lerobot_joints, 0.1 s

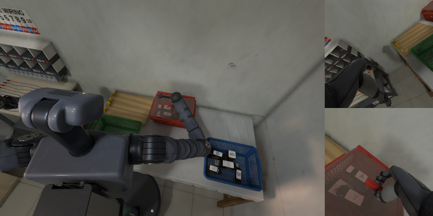R joints 18 49 -17 109 33 -78 38, 533 -358 897, -3 1 -100, 98 -21 -3, 12, tips 16 33 124, 24 59 125, 7 60 125, -10 43 55, -22 42 50. L joints 52 119 -54 132 99 -43 9, 360 411 1073, 0 0 -100, -98 20 0, 96, tips 15 12 123, 21 -106 124, 4 -106 125, -13 -107 122, -28 -104 102. Torso joints 720. Base. Camera -150 -250 1780, 60 -2 -80, -1 -100 2
{"right_j1.pos": 18.3, "right_j2.pos": 49.5, "right_j3.pos": -17.4, "right_j4.pos": 109.1, "right_j5.pos": 32.6, "right_j6.pos": -78.2, "right_j7.pos": 38.2, "right_grip.pos": 12, "right_thumb_x.pos": 15.6, "right_thumb_y.pos": 32.6, "right_thumb_z.pos": 124.0, "right_index_x.pos": 24.3, "right_index_y.pos": 59.5, "right_index_z.pos": 125.3, "right_middle_x.pos": 7.0, "right_middle_y.pos": 59.5, "right_middle_z.pos": 125.1, "right_ring_x.pos": -10.2, "right_ring_y.pos": 42.6, "right_ring_z.pos": 55.4, "right_little_x.pos": -22.2, "right_little_y.pos": 41.7, "right_little_z.pos": 50.5, "left_j1.pos": 52.3, "left_j2.pos": 118.7, "left_j3.pos": -54.4, "left_j4.pos": 132.1, "left_j5.pos": 98.7, "left_j6.pos": -43.0, "left_j7.pos": 8.6, "left_grip.pos": 100, "left_thumb_x.pos": 15.1, "left_thumb_y.pos": 12.0, "left_thumb_z.pos": 123.1, "left_index_x.pos": 21.1, "left_index_y.pos": -105.7, "left_index_z.pos": 124.2, "left_middle_x.pos": 4.0, "left_middle_y.pos": -106.2, "left_middle_z.pos": 125.3, "left_ring_x.pos": -12.5, "left_ring_y.pos": -106.9, "left_ring_z.pos": 121.5, "left_little_x.pos": -28.1, "left_little_y.pos": -104.4, "left_little_z.pos": 102.2, "t1.pos": 720.3, "forward.pos": 0.0, "left.pos": 0.0, "turn_left.pos": 0.0}

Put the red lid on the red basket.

{"right_j1.pos": 18.5, "right_j2.pos": 49.4, "right_j3.pos": -17.5, "right_j4.pos": 108.8, "right_j5.pos": 32.6, "right_j6.pos": -78.2, "right_j7.pos": 38.1, "right_grip.pos": 0, "right_thumb_x.pos": 19.6, "right_thumb_y.pos": 65.6, "right_thumb_z.pos": 108.9, "right_index_x.pos": 20.9, "right_index_y.pos": 42.6, "right_index_z.pos": 118.4, "right_middle_x.pos": 5.2, "right_middle_y.pos": 42.8, "right_middle_z.pos": 116.2, "right_ring_x.pos": -10.6, "right_ring_y.pos": 42.0, "right_ring_z.pos": 55.8, "right_little_x.pos": -21.8, "right_little_y.pos": 41.7, "right_little_z.pos": 50.4, "left_j1.pos": 52.4, "left_j2.pos": 118.8, "left_j3.pos": -54.4, "left_j4.pos": 132.1, "left_j5.pos": 98.8, "left_j6.pos": -42.9, "left_j7.pos": 8.5, "left_grip.pos": 100, "left_thumb_x.pos": 15.0, "left_thumb_y.pos": 12.0, "left_thumb_z.pos": 123.1, "left_index_x.pos": 21.1, "left_index_y.pos": -105.6, "left_index_z.pos": 124.2, "left_middle_x.pos": 4.0, "left_middle_y.pos": -106.2, "left_middle_z.pos": 125.3, "left_ring_x.pos": -12.6, "left_ring_y.pos": -106.9, "left_ring_z.pos": 121.5, "left_little_x.pos": -28.2, "left_little_y.pos": -104.4, "left_little_z.pos": 102.2, "t1.pos": 720.3, "forward.pos": 0.2, "left.pos": -0.1, "turn_left.pos": 0.0}
